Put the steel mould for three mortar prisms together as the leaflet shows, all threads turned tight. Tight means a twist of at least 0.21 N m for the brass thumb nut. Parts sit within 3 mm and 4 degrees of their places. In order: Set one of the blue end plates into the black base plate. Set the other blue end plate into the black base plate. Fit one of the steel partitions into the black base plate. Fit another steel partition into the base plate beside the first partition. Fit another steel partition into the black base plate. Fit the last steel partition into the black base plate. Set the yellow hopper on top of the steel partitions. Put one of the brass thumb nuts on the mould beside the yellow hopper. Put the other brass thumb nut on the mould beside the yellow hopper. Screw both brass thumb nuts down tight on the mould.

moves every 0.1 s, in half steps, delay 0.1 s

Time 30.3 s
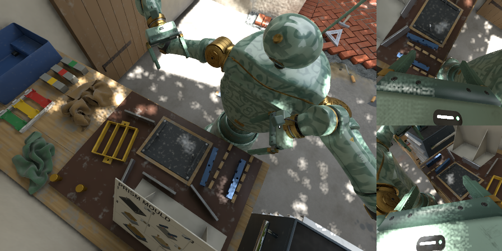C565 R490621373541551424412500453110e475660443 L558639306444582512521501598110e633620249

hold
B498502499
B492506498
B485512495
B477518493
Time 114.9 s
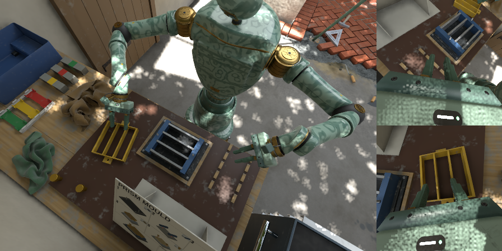C565 R423682332484571431403500523054e424644442 L548657291427568494492501600024e651636326

hold
hold
hold
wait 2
R498508493498502499522
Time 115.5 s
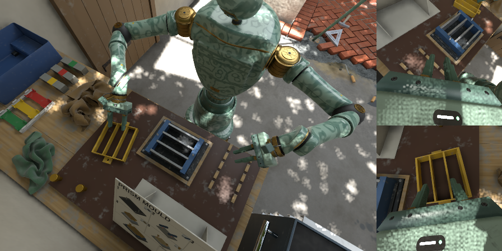C565 R422683332481570432403499526054e424645442 L548657291427568494492501600024e651636326

R495518485
R491530474
R487536466500502500500
R489538464
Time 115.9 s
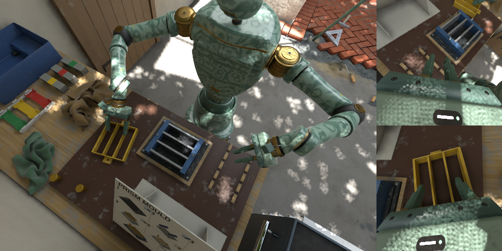C565 R420688327481570431404500527076e424647439 L548657291427568494492501600024e651636326

R490534468
R492526475
R496518483
R498508493
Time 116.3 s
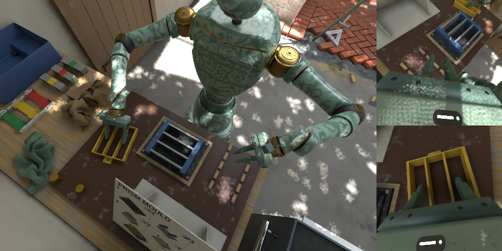C565 R418695321481570432404500528076e427651432 L548657291427568494492501600024e651636326

hold
hold
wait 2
R500498500500500500460
R500498500500500500460
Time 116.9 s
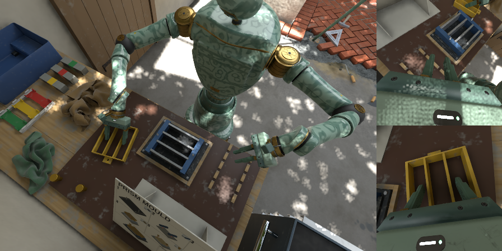C565 R418695320481570432404500528076e427651430 L548657291427568494492501600024e651636326

R500500500500500500460
R500500500500500500490
R500492500500500500490
R500480500500500500490
R502458501499496502500
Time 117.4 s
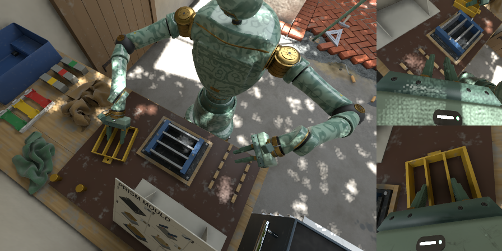C565 R418695320481571432404500528056e427651430 L548657291427568494492501600024e651636326

R503434503499490502500
R510420501500482500500
R520424498500472500500
R537438497497466500500
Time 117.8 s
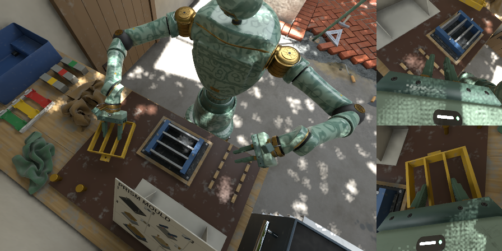C565 R419681320488571430401500517056e426646431 L548657291427568494492501600024e651636326

R555456497498466499500
R569466496500466500500
R579472494499464502500e501484490
R582476494499464502500
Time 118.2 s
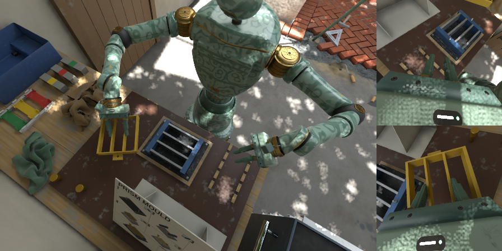C565 R432672319507570429400500490056e425642431 L548657291427568494492501600024e651636326

R585480496500466500500
R588482496500466500500
R589484497500464500500
R589484497500464500500
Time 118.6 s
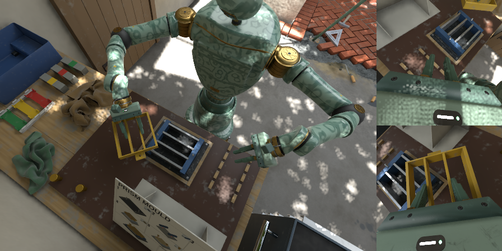C565 R451669318525571434407499464056e426640427 L548657291427568494492501600024e651636326

R585488496500466500500
R583492495500466500500
R582496494498464499500
R579504491498464499500
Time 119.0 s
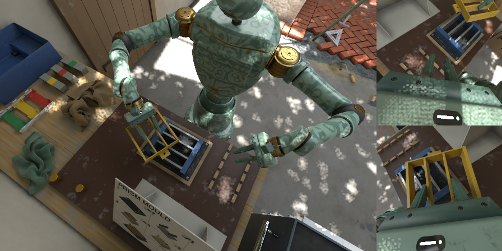C565 R470667317542571443420499440056e429640419 L548657291427568494492501600024e651636326

R576512491500464500500
R569516488500468500500
R559522487500470500500
R545524491500476500500
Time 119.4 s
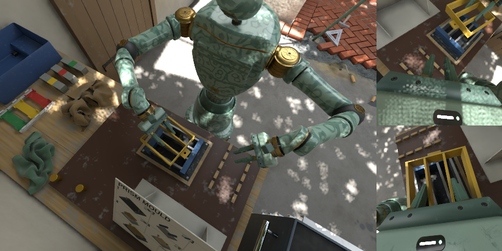C565 R486670314556571456439499421056e435642409 L548657291427568494492501600024e651636326

R529518493500484500500
R514510496500492500500
hold
R502498501
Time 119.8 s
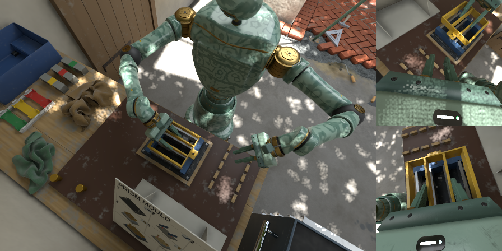C565 R491674312560571463448499415056e440644403 L548657291427568494492501600024e651636326

hold
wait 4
R500502503498498499500
R499508504
R499512504501498498500
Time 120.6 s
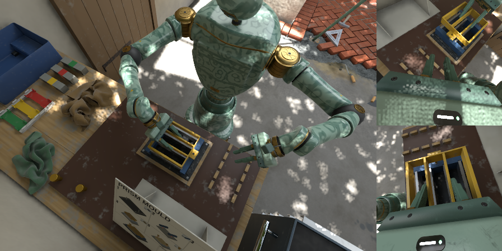C565 R491675312561570463449499414056e440644403 L548657291427568494492501600024e651636326

R500512503
R500512503
R500510503
R500508503
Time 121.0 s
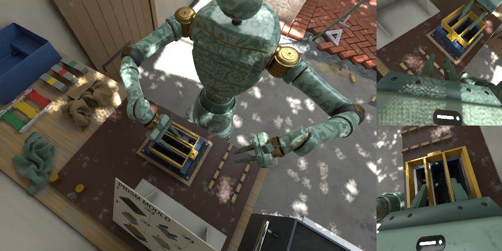C565 R491678313561570464449500414056e440646403 L548657291427568494492501600024e651636326

R502506501
hold
R499498502
hold
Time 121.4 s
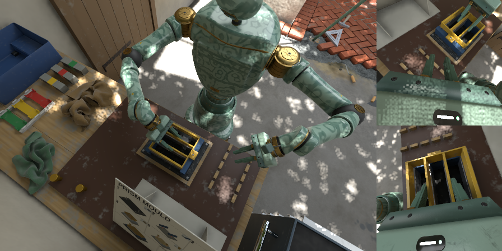C565 R491680313561570464449500414056e440647403 L548657291427568494492501600024e651636326

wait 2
R502500501
R503504503
R503506503498500499500
R502504501
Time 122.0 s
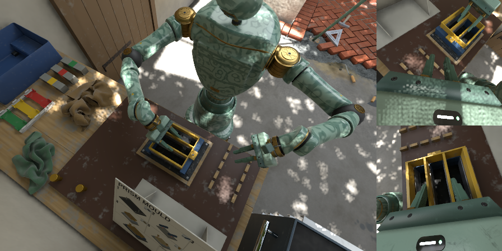C565 R491681313561570464449500414056e440647403 L548657291427568494492501600024e651636326

R499504502
hold
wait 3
R499502502
R496500502
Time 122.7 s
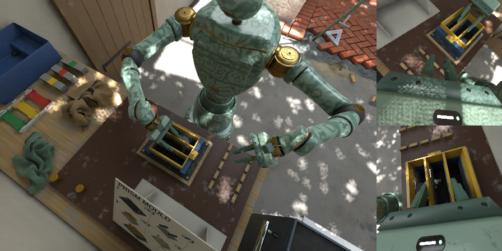C565 R491681313561570463449500414056e440648403 L548657291427568494492501600024e651636326

R494498500
hold
R496498502
hold
R497500503
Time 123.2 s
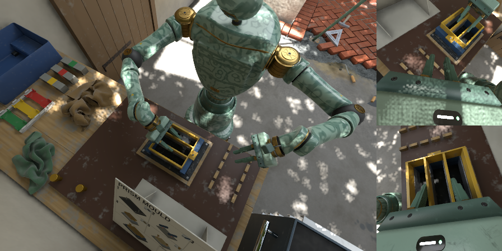C565 R491681313562570464449500414056e440648403 L548657291427568494492501600024e651636326

hold
R499500502
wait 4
R499500502500500500520
hold
